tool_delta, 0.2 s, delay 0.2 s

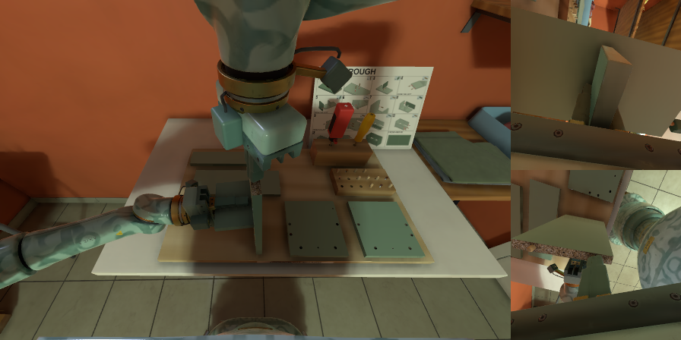R 0 221 183, -1 100 1, 49 1 -87, 0. L -27 390 226, 100 -2 10, -2 -100 0, 15. Base. Head 0 50. Camera 555, 0 76 64, 100 0 0

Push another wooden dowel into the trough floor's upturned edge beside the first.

R501498503500500500515 L502500500500500500485 B500500500
